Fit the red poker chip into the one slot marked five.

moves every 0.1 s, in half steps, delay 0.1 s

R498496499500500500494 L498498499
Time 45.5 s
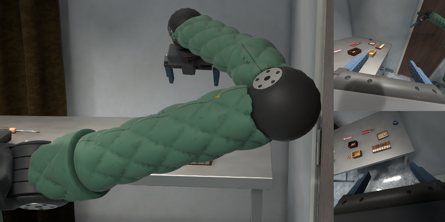C514 R516570615511573567598505479110e542550458 L341596677600507502501505400110e218659594

R494504510498500500500
R493514529494500501484
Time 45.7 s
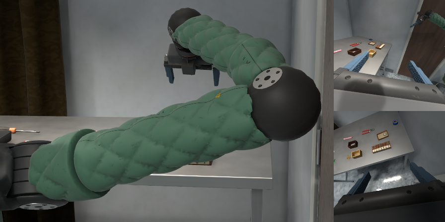C514 R516570615511574567598505479105e542550458 L341596677600507502501505400110e218659594

R488526552490500500500
R486536571486498501489
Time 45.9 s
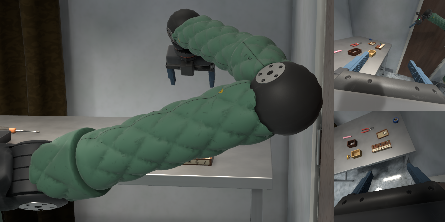C514 R515572620510576565598505479094e544549463 L341596677600507502501505400110e218659594

R484542578484498502500 L498498499
R483540576484500502500
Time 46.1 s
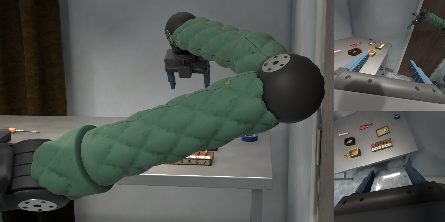C514 R514577629509580560598504479083e548547474 L341596677600507502501505400110e218659594

R484536570486500501489
R485534565488498503500e539540620
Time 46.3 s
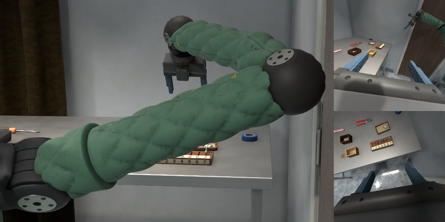C514 R512582638509583555598503479073e552547487 L341596677600507502501504400110e218659594

R485532563488498503500e549586632 L499496494
R487528557490500500489e546606629
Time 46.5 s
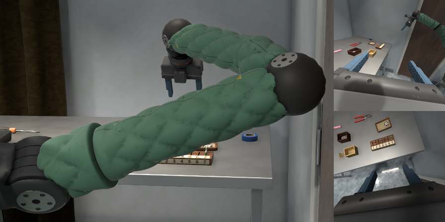C514 R511586645508586551598503480072e556550499 L341596677600507502501505400110e218659594

R492524545492500500500e529584602
R495516530494500501500e504516561 L498496499
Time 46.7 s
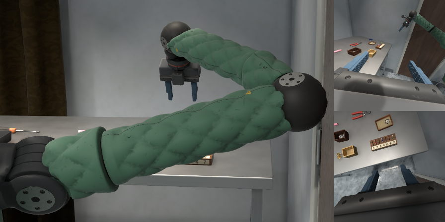C514 R510589652507588547598503480061e561562512 L341596677600507502501504400110e218659594

R492512527494500501500e489456538
R488510528494500499500e479424532
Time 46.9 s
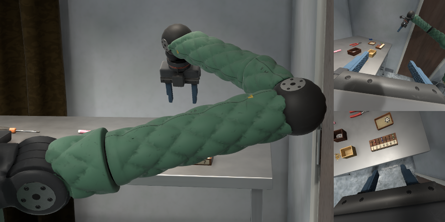C514 R510592655507589544598503479061e562565518 L341596677600507502501504400110e218659594

R489514531494498499489e472416536 L497498497
R492522543492498502500e459398545
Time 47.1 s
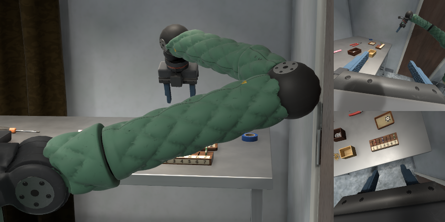C514 R508593658507590542598502480051e560558521 L341595676600507502502505400110e218659593

R492526551490500502500e449388560 L500498500
R489528556490500502489e440388574
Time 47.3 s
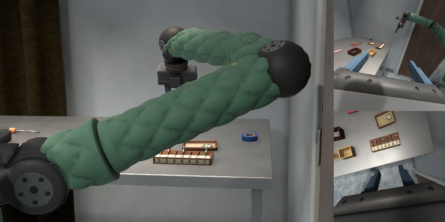C514 R507596664506592539598502480050e556547525 L341596677600507502501505400110e218659594

R484530562488498503500e429390589
R484534570486498501500e415392609
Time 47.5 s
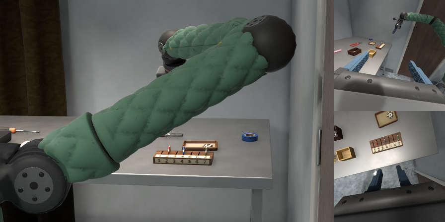C514 R506601673505594533598502480039e546529536 L341596677600507502501505400110e218659594

R484538578486498501489e407408627
R483540582484498504500e425454631
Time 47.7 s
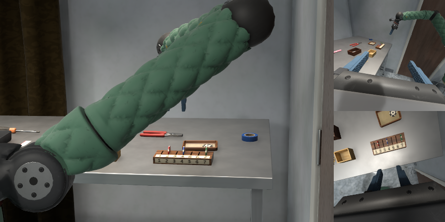C514 R504604679505596528598501481029e541523542 L341596677600507502501505400110e218659594

R483546584484500504488e445496637
R485552584484500502500
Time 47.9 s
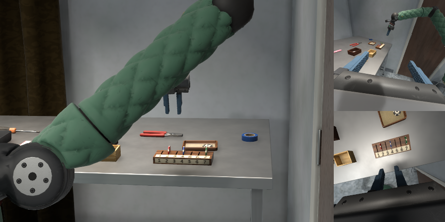C514 R502610689503597522598501481018e532517555 L341596677600507502501505400110e218659594

R486556579484498502500
R487562573484498502500
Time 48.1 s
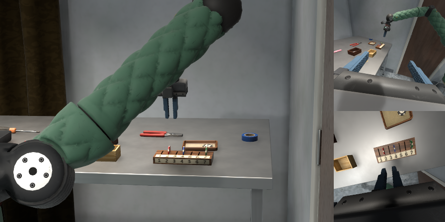C514 R501616698502599515598501481016e528518569 L341596677600507502501505400110e218659594

R488568561484500502500e466558615
R489570546486500501500e484574596
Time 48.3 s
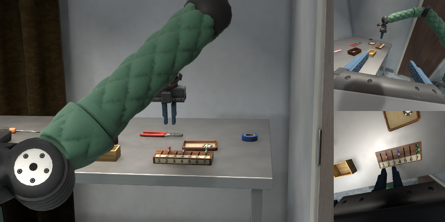C514 R499624706502600509598500482016e523522581 L341596677600507502501505400110e218658594

R494562526490498502500e491564572
R499550513492500502500e488544554
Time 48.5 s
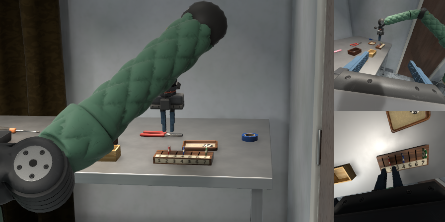C514 R498632711501600503598500482016e522529590 L341596677600507502501504400110e218659594

R499534502496500501500
R498516499
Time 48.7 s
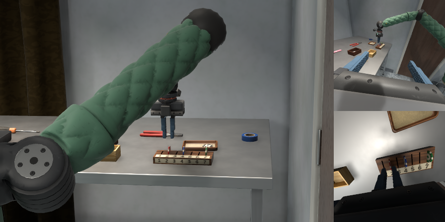C514 R498638712500600500598500482016e521533595 L341596677600507502501505400110e218658594

R498506499
hold
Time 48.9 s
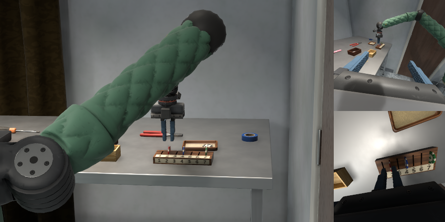C514 R498639712500600500598500482016e521534596 L341596676600507502501505400110e218658593

hold
hold
R499496496
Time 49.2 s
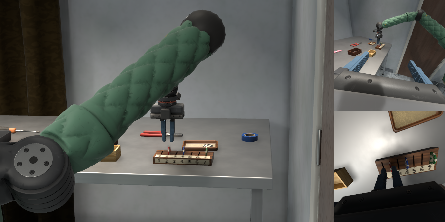C514 R498640712500600500598500482016e521535596 L341596677600507502501505400110e218658593

hold
hold
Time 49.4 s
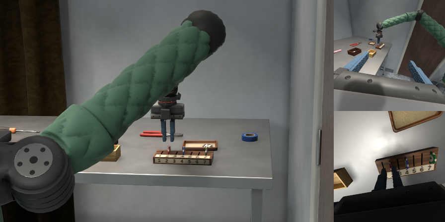C514 R498640712500600500598500482016e521535596 L341596677600507502501505400110e218658594

R497494497
R497492495
hold
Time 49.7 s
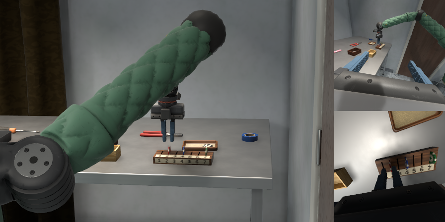C514 R498639712500600500598500482016e521535596 L341596677600507502501505400110e218658594

hold
R500496498
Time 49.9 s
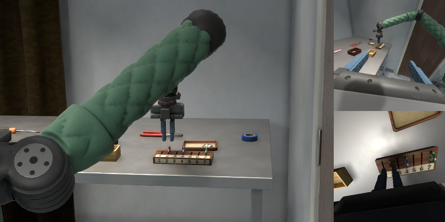C514 R498639712500600500598500482016e521534596 L341596677600507502501505400110e218658594

hold
R499500496
R502510493
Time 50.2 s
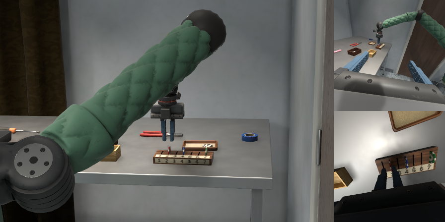C514 R498639712500600500598500482016e521534596 L341596677600507502501505400110e218658594

R504518493
R503524495500502500500
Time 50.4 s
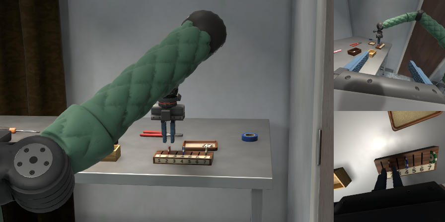C514 R499642711500600500598500482016e522535596 L341596677600507502501505400110e218658594

R499526496
R499524496
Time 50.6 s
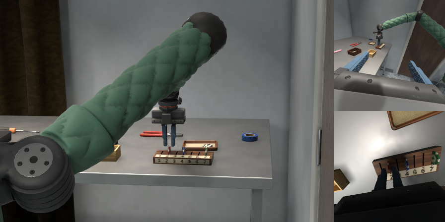C514 R499644711500600500598500481016e522536596 L341596677600507502501505400110e218658593

R499516496
R499510496
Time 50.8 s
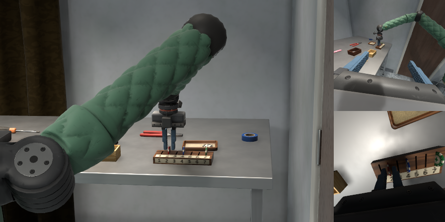C514 R499647711500600500598500481016e522537597 L341596677600507502501505400110e218658594

R498504499
hold
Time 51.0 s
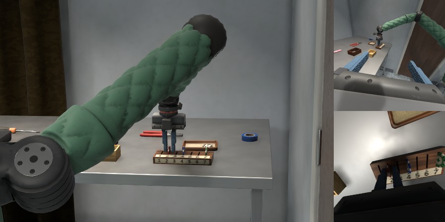C514 R499648711500600500598500481016e522537597 L341596677600507502501505400110e218658594

hold
R500494498500500500484
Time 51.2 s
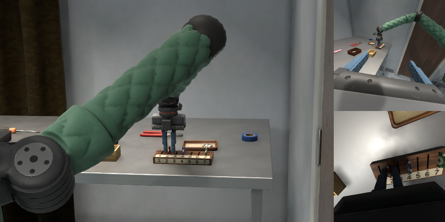C514 R499649711500600500598500481016e522538598 L341596677600507502501505400110e218658593

hold
R499496496
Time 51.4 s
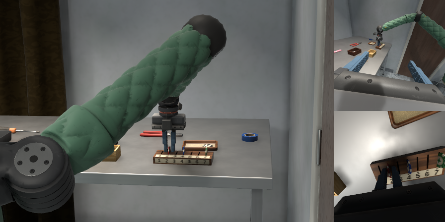C514 R499649711500600500598500481004e522538598 L341596677600507502501505400110e218658594

hold
hold
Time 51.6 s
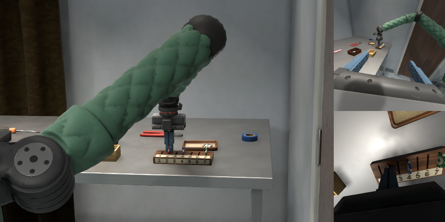C514 R499649711500600500598500481002e522538598 L341596677600507502501505400110e218658593

hold
R500492498
R500486498
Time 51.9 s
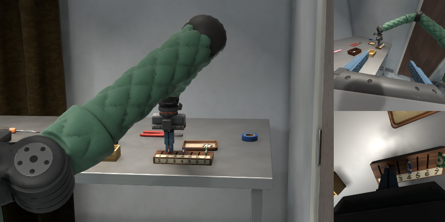C514 R499649711500600500598500481002e522538598 L341596677600507502501505400110e218658593

R498476499
R497470497
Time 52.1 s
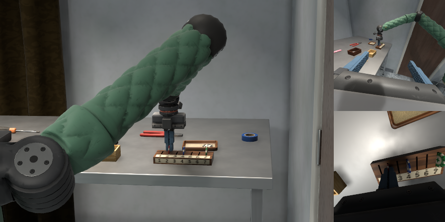C514 R499647711500600500598500481002e522537597 L341596677600507502501505400110e218658594

R497464497
R501458498
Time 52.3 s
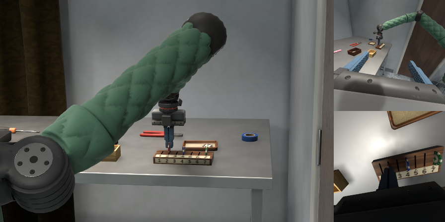C514 R499644711500600500598500481002e522536597 L341596677600507502501505400110e218658594

R519458495
R539466491
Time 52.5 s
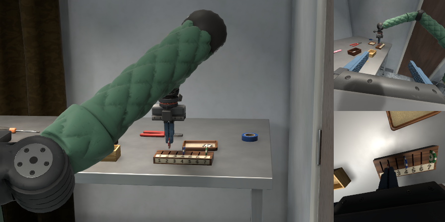C514 R499640711500600500598500481002e522534595 L341596677600507502501505400110e218658594

R554478487
R560488485e517522496
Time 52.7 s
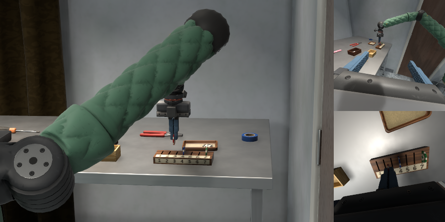C514 R505637710500600500598500481002e523534593 L341596677600507502501505400110e218658594

R554496487e516526500
R547498489
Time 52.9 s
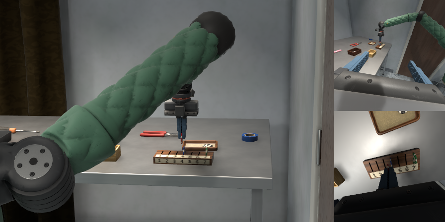C514 R511636709499600500598501481002e526535590 L341596677600507502501505400110e218658593

R531500492
R517502494500500498500
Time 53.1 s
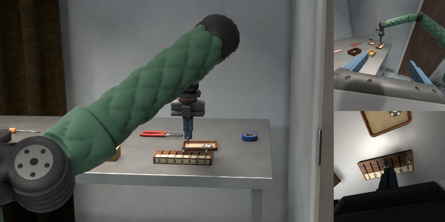C514 R516637708499600500598501481002e529537588 L341596677600507502501505400110e218658594

R505498497
hold
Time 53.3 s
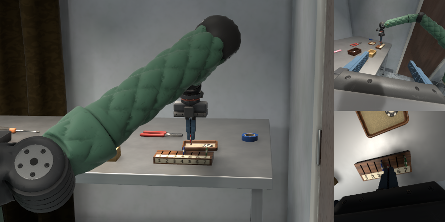C514 R518637708500600500598500481002e529537588 L341596677600507502501505400110e218658594

R499496496
hold
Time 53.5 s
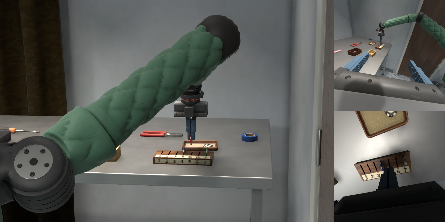C514 R518637708500600500598500481002e529537588 L341596677600507502501505400110e218658594

hold
hold
R498504499
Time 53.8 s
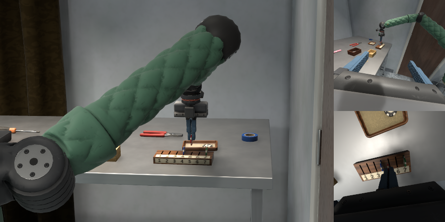C514 R518637707500600500598500481002e529537588 L341596677600507502501505400110e218658594

R498512499
R497516497
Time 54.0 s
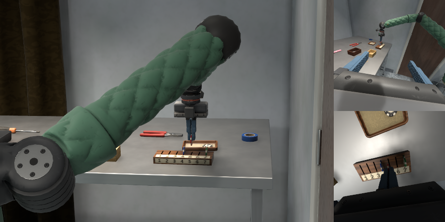C514 R518638707500600500598500481002e529538588 L341596677600507502501505400110e218658594

R499518496
R499514496502500501500
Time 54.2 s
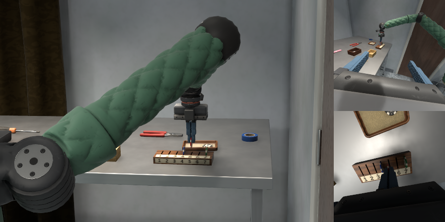C514 R518640708500600500598500481002e529538589 L341596677600507502501505400110e218658594

R498508499
R498504499
